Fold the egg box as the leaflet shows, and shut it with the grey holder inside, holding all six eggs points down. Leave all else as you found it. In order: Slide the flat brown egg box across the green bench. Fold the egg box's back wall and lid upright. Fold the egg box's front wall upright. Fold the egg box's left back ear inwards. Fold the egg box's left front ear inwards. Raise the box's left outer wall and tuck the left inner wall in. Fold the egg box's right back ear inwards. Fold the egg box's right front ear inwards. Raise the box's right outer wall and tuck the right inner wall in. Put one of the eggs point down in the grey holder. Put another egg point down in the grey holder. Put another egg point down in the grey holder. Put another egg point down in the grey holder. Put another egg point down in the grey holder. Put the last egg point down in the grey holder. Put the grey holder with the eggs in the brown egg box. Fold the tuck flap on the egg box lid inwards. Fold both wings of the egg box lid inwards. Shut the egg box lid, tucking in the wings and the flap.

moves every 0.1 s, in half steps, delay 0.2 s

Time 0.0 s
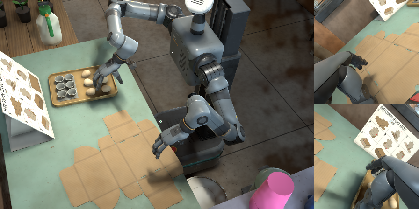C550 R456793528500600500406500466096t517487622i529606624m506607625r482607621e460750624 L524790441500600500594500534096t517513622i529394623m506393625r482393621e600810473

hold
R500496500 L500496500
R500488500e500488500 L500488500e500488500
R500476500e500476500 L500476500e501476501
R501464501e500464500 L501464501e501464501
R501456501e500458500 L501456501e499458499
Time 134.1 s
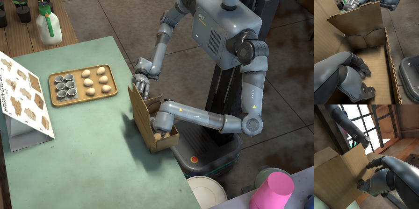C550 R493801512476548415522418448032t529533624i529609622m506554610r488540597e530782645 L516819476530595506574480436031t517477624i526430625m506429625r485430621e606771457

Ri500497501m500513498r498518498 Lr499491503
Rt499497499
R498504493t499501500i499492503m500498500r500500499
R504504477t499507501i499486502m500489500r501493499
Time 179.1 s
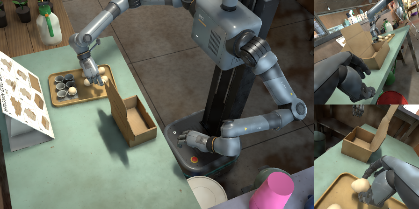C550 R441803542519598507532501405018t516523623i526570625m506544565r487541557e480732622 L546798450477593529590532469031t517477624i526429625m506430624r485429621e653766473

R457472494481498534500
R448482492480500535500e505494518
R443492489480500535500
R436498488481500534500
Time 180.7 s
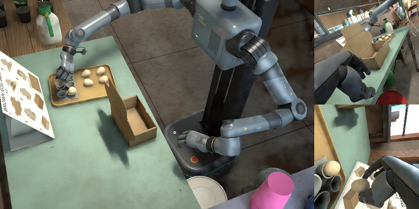C550 R397795532441571462540485410018t516523623i526569625m506545564r487542557e482742623 L546798449477593529590532469031t517477624i526429625m506430624r485429621e653765473

R500502500
hold
hold
hold
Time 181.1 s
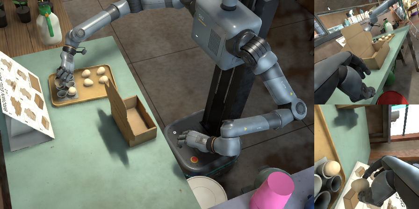C550 R397795533441571462540485410018t517523624i526570625m506545564r486543557e482742623 L546798450477593529590532469031t517477624i526429625m506430624r485429621e653765473

R501530501
R501558501
R500564500
R499552499
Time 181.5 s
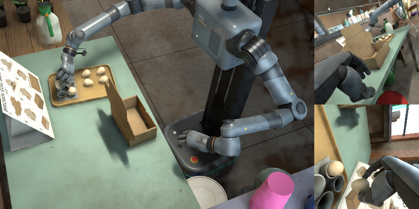C550 R397799533441571462540485410018t517523624i526570625m506545564r486543557e483743623 L546798450477593529590532469031t517477624i526429625m506430624r485429621e653765473

R500540500
R501530501
R500514500
R500506500
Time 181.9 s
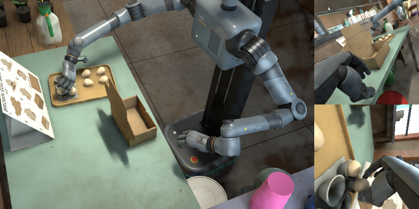C550 R397810533441571462540485410018t517523624i526570625m506545564r486543557e484749618 L546798449477593529590532469031t517477624i526429625m506430624r485429621e653765473

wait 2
Rt501507498i500493498
Rt500502500i500498500
Rt500499500i500501500
Rt500499500i500501500
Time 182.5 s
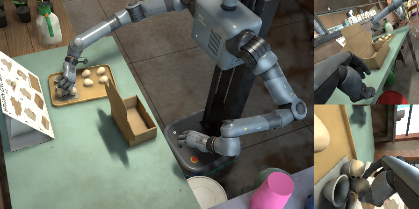C550 R397811533441571462540485410018t517522624i526570625m506545564r486543557e484750617 L546798450477593529590532469031t517477624i526429625m506430624r485429621e653765473

Rt500498500i500502500
Rt500498500i500502500
Rt500494500i500505500m500500502r500499501
Rt500495500m500499505r500499505
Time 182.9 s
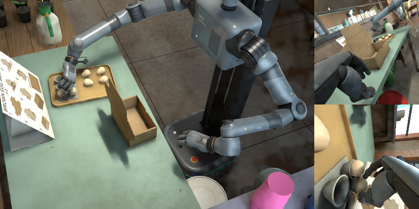C550 R397811533441571462540485410021t517521624i526572625m506545564r486543557e484750617 L546798450477593529590532469031t517477624i526429625m506430624r485429621e653765473

Rm500500506r500497507
Rm500500506r500498507
Ri500501500m500500506r500499505
Rr500500503
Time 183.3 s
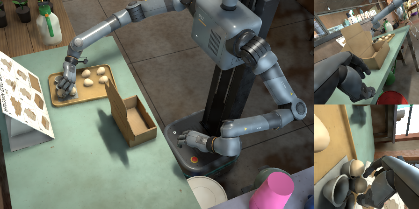C550 R397811533441571462540485410028t517516624i526576625m506544569r487541562e484750617 L546798450477593529590532469031t517477624i526429625m506430624r485429621e653765473

R501494501m500500503
R504468504500498500500r500500501e496482523
R511442512m500500501e494466546
R529444531500496500500e504466571
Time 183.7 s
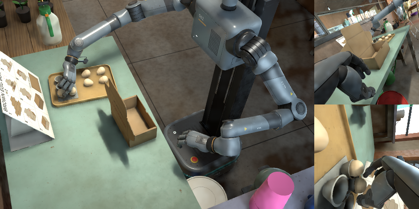C550 R397810533441571462540485410029t517515624i526577625m506544574r487540566e484750617 L546798449477593529590532469031t517477624i526429625m506430624r485429621e653765473

R551466551501494499500e515472585
R563486564501492496500e527476590
R568492571502490494500
R571496574504488496500
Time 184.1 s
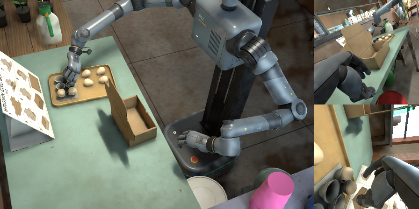C550 R405800541442571461543486411029t517515624i526577625m506544575r487540566e485743631 L546798450477593530590532469031t517477624i526429625m506430624r485429621e653766473

R573496575504488496500
R573496575501490496500e544462571
R571496574501490496500
R568508571503490497500
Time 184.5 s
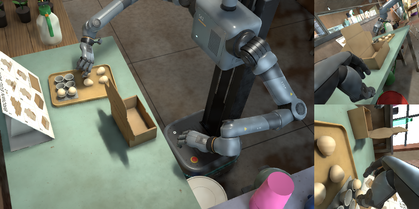C550 R420799557447574458549487414029t517515624i526577625m506544575r487540566e494738650 L546798450477593530590532469031t517477624i526429625m506430624r485429621e653766473

R567522570503492497500
R565534568501492496500
R560540561501494496500
R536528537e528500522
